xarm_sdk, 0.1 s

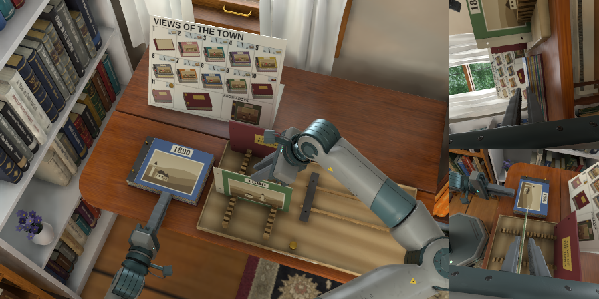R 487 -420 204, 30 40 -87, 80 -60 0, 19. L 571 -173 54, 80 -60 -6, -5 4 -100, 12. Base. Camera -27 -204 1305, 48 -12 -87, -32 -94 -4
right.set_servo_cartesian([487.1, -420.1, 204.4, 179.7, -29.9, 53.3])
right.set_gripper_position(126)
left.set_servo_cartesian([571.3, -172.7, 54.3, -93.5, 0.1, -127.0])
left.set_gripper_position(82)
base.move(0.0, 0.0, 0.0)

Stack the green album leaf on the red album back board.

right.set_servo_cartesian([486.3, -420.4, 186.8, 179.8, -29.9, 53.3])
left.set_servo_cartesian([571.3, -172.7, 54.3, -93.6, 0.2, -127.0])
base.move(0.1, 0.1, 0.0)
